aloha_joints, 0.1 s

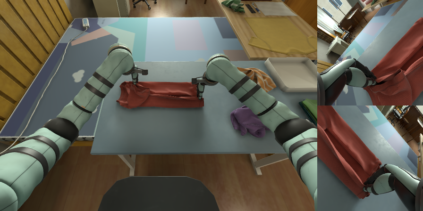R joints 47 37 -36 88 77 -107 74, 530 -192 840, -36 0 -93, 93 0 -36, 0, tips 13 33 105, 18 43 106, 4 41 106. L joints 49 19 -26 86 56 -110 71, 576 108 886, -14 0 -99, -99 3 14, 0, tips 12 -37 105, 18 -43 106, 4 -43 105. Torso joints 257. Base. Head 0 50. Camera 127 0 1371, 55 0 -83, 0 -100 0
[0.864, 0.328, -0.448, 1.500, 0.974, -1.918, 1.235, 0.00, 0.012, -0.037, 0.105, 0.018, -0.043, 0.106, 0.004, -0.043, 0.105, 0.828, 0.646, -0.631, 1.532, 1.342, -1.860, 1.295, 0.00, 0.013, 0.033, 0.105, 0.018, 0.043, 0.106, 0.004, 0.041, 0.106, 0.257, 0.000, 0.000, 0.000, 0.001, 0.874]

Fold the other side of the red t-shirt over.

[0.879, 0.330, -0.470, 1.418, 0.931, -1.802, 1.157, 0.01, 0.017, -0.067, 0.088, 0.016, -0.024, 0.095, 0.004, -0.034, 0.100, 0.842, 0.628, -0.636, 1.480, 1.351, -1.855, 1.271, 0.00, 0.017, 0.066, 0.088, 0.016, 0.023, 0.095, 0.004, 0.029, 0.099, 0.257, 0.000, 0.000, 0.000, 0.003, 0.871]
